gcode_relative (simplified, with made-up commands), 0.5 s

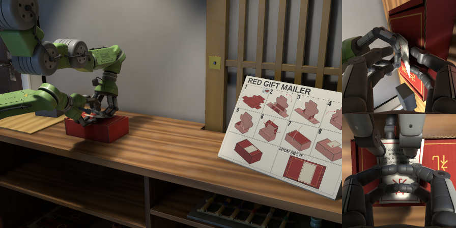R 514 -120 76, -44 0 -90, 0 100 0, 0, tips 18 -9 130, 18 5 129, -18 5 128, -18 -7 128. L 470 -121 109, 89 0 -46, -45 18 -87, 29, tips 18 27 145, 18 -18 144, -18 -17 145, -18 27 145. Base. Camera -675 -1100 572, 83 46 -31, 48 -88 -2

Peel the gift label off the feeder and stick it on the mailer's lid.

T1 G91 G1 X0.0 Y0.0 Z0.0 A0.0 B0.0 C0.0 S0.1
T1 M100 (thumb) -0.1 1.1 -1.6
T1 M100 (index) 0.0 -2.4 -1.4
T1 M100 (middle) 0.0 -2.0 -2.1
T1 M100 (ring) 0.0 1.7 -1.8
T2 G91 G1 X-7.3 Y-0.5 Z4.3 A0.0 B0.0 C0.0 S45.9
T2 M100 (thumb) 0.0 2.2 0.4
T2 M100 (index) 0.0 -7.7 1.4
T2 M100 (middle) 0.0 -7.7 1.2
T2 M100 (ring) 0.0 3.8 2.1
